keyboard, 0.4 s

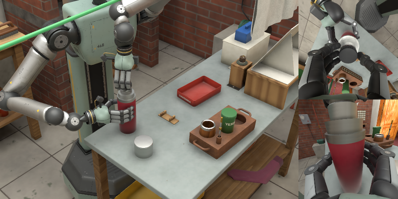R -101 1045 1356, 90 0 43, 43 1 -90, 70, tips 0 -46 145, 23 42 146, 0 42 146, -23 42 147. L -100 926 1359, -1 100 0, 19 1 98, 44, tips 0 32 145, 23 -28 146, 0 -30 147, -23 -28 146. Base. Camera 1171, 0 60 80, 100 0 0

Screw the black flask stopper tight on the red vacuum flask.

R> x15 L> z2 thumb 0 4 0 index 0 5 0 middle 0 -2 0 ring 0 7 0
